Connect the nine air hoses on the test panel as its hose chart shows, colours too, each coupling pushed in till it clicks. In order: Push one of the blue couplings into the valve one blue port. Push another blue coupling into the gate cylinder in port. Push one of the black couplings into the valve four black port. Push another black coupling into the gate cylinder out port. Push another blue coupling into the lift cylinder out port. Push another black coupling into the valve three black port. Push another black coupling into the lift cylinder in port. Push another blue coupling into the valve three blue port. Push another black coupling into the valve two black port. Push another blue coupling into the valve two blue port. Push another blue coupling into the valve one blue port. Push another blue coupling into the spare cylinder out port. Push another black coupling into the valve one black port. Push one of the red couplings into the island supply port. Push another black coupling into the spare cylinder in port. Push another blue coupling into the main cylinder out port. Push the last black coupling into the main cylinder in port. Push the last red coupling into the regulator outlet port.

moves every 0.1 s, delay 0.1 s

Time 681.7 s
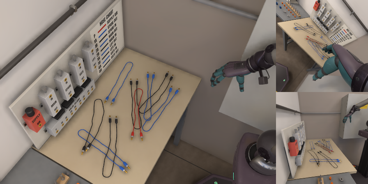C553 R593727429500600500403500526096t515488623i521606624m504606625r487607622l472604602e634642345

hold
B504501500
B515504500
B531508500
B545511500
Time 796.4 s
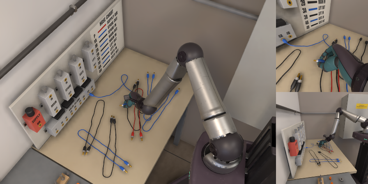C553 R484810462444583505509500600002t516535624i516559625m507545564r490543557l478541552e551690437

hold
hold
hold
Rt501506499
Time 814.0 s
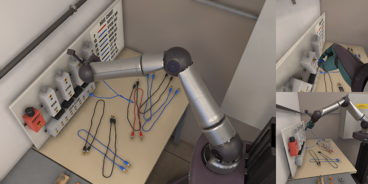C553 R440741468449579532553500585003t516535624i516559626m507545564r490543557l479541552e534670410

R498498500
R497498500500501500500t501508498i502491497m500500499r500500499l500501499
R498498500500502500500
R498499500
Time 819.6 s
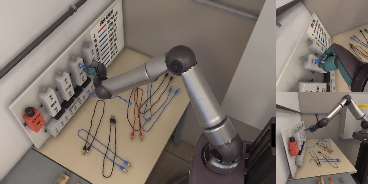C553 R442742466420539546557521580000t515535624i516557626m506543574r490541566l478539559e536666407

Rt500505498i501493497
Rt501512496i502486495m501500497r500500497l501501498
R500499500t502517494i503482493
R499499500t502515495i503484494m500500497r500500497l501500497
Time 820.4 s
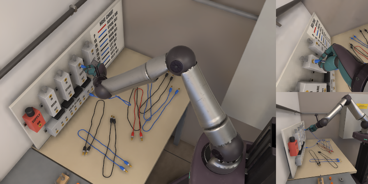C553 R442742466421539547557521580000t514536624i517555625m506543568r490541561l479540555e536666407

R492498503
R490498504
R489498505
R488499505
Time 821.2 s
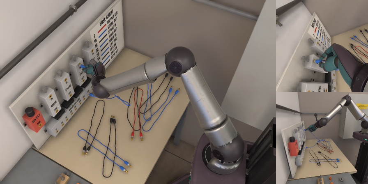C553 R440742467421539547557520579000t512537623i516557625m507543568r490541560l479540555e535667408

R493500502500499501500
hold
hold
hold
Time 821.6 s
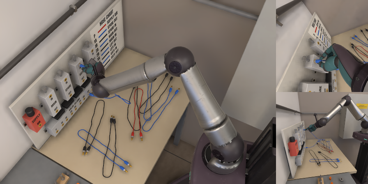C553 R440742467421539547557521579000t512537623i516557626m507543568r490541560l479540555e535668408

hold
R497499500t503504499i501493498m500500501r500500501
R501499499t501501500i500497500m500500501r500500501
R502499499t500499500i500501500m500500499r500500499
R503499499t500496500i500503499m500500499r500500499
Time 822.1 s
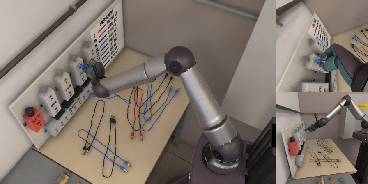C553 R440742467420539546557521580000t512537623i516558626m507543569r490541561l479540555e535667408

Rt500494500i500505499
Rt501491501i499508500m500500502r500500502l500500502
Rt502494501i499507500m500500505r500498503l500500503
Rt502497501i499503500r500498503
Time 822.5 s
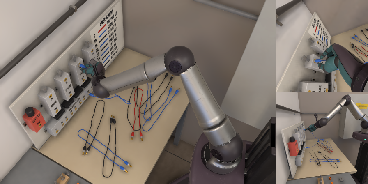C553 R440742467420539546556521580009t513530624i515565625m507543569r490541561l479540556e536667408

Rr500499503
Rt501500500m500500502l500500502
hold
Rr500501501
Rr500501501l501499501e497499494
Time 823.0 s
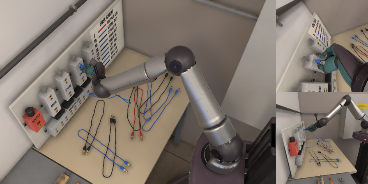C553 R440742467420539546556521580011t514528624i515566625m507543574r490540565l478540559e536666408

Re493496488
Re491495483
hold
hold
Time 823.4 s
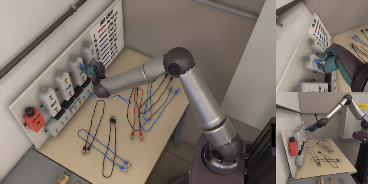C553 R440742467420539546556521580011t515528624i515566625m507543574r490540566l479539560e535665405

hold
hold
hold
R511496494500500499500
R521492488499500497500
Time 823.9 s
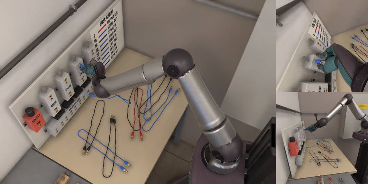C553 R440742467420539546556521580011t515528624i515566625m507543574r490540566l479539560e534665403

R534489480496499491500
R541488475492499485500
R540490476489498480500
R535493479487497478500
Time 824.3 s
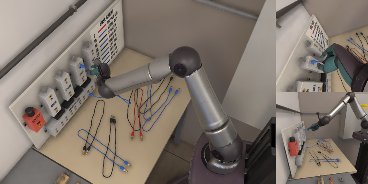C553 R448739462423546545557519580011t515528624i515566625m507543574r490540566l479539560e540659400

R529497484486496477500
R526500487485495477500
R524501490486494476500
R524503492486493476500
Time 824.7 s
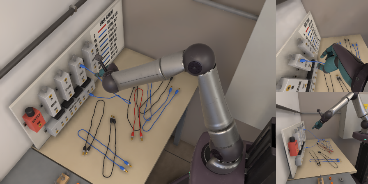C553 R459739456435568535559516579011t515528624i515566625m507543574r490540566l479539560e548653397

R524505494487492477500
R524508497488491477500
R525510499489489477500
R526511500489488477500
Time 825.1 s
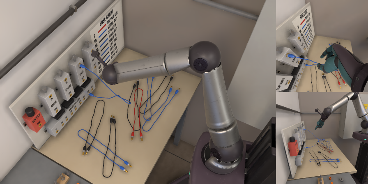C553 R467741454452586520557512581011t515528624i515566625m507543574r490540566l479539560e552652399

R528513502490487477500
R528514503491487478500
R529516504492486478500
R529518505493485478500
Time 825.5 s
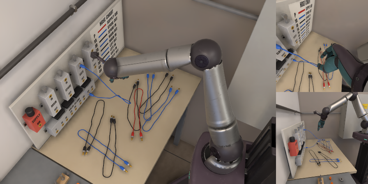C553 R475745454473596506548508587011t515528624i515566625m507543574r490540566l479539560e553654402

R530519506493485478500
R530520507494484478500
R531521508495484479500
R531522509497483479500
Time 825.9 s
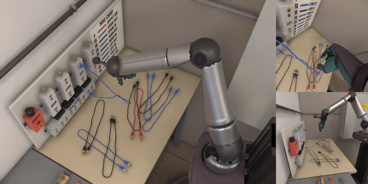C553 R485751456496600496535505593011t515528624i515566625m507543574r490540566l479539560e554656406

R531523510498483479500
R532524511498483479500
R532525511499483479500
R533526512500482479500
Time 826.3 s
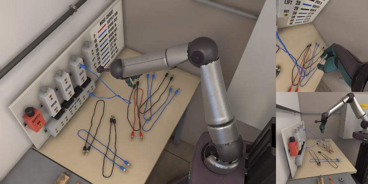C553 R495758459519598494519502598011t515528624i515566625m507543574r490540566l479539560e553658409

R533527513501481480500
R533527514502481480500
R533528515502481481500
R533529516503481481500
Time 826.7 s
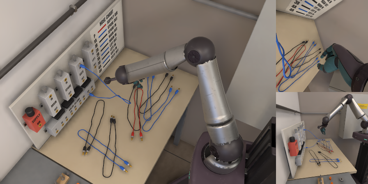C553 R505766463541591501499499600011t515528624i515566625m507543574r490540566l479539560e551661412

R534529518504480482500
R534530519505480482500
R534530522505479483500
R534530524506478484500
